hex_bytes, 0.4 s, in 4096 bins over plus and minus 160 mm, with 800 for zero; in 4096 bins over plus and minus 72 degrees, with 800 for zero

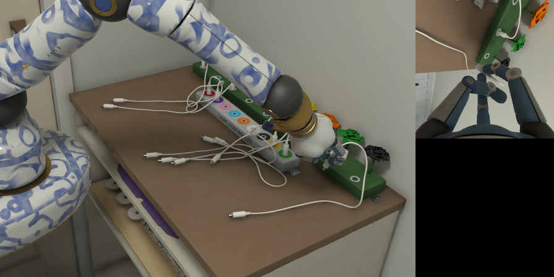R 270 617 879, 52 76 39, 69 -64 33, 16, tips 0 28 101, 10 -1 143, -10 -1 143. Base. Camera 1585, 2 55 83, 100 -4 0

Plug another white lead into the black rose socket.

7BF9B4B3061B7CB78DE92800800800800800800800800800800800800
